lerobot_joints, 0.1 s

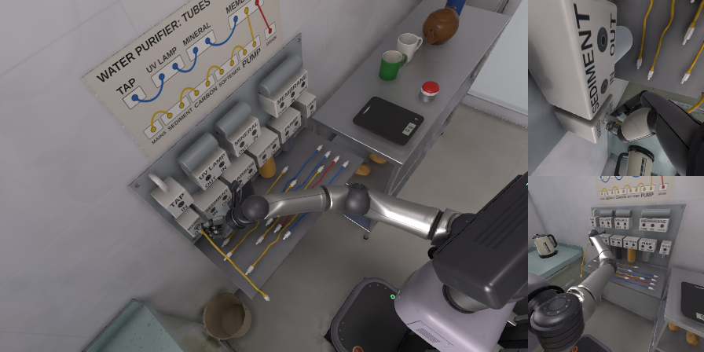R joints 79 -5 121 60 55 55 13, 647 235 1005, 68 73 5, -1 8 -100, 0, tips 10 35 102, 12 55 106, 6 38 52, -8 37 47. Torso joints 672. Base. Camera 211 270 1786, 43 -31 -85, -75 -65 -15
{"j1.pos": 78.8, "j2.pos": -4.8, "j3.pos": 120.6, "j4.pos": 59.8, "j5.pos": 55.5, "j6.pos": 54.5, "j7.pos": 12.7, "grip.pos": 0, "thumb_x.pos": 10.0, "thumb_y.pos": 35.0, "thumb_z.pos": 102.4, "index_x.pos": 12.4, "index_y.pos": 54.9, "index_z.pos": 105.9, "middle_x.pos": 5.7, "middle_y.pos": 37.6, "middle_z.pos": 52.5, "ring_x.pos": -8.5, "ring_y.pos": 36.6, "ring_z.pos": 47.1, "t1.pos": 671.8, "forward.pos": 0.0, "left.pos": 0.0, "turn_left.pos": 0.0}

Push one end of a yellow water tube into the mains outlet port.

{"j1.pos": 78.3, "j2.pos": -4.2, "j3.pos": 120.0, "j4.pos": 61.8, "j5.pos": 54.1, "j6.pos": 54.3, "j7.pos": 14.5, "grip.pos": 0, "thumb_x.pos": 17.5, "thumb_y.pos": 62.2, "thumb_z.pos": 86.7, "index_x.pos": 20.2, "index_y.pos": 18.2, "index_z.pos": 86.0, "middle_x.pos": 5.7, "middle_y.pos": 37.7, "middle_z.pos": 52.5, "ring_x.pos": -8.5, "ring_y.pos": 36.2, "ring_z.pos": 46.6, "t1.pos": 672.0, "forward.pos": 0.4, "left.pos": 0.1, "turn_left.pos": 0.0}
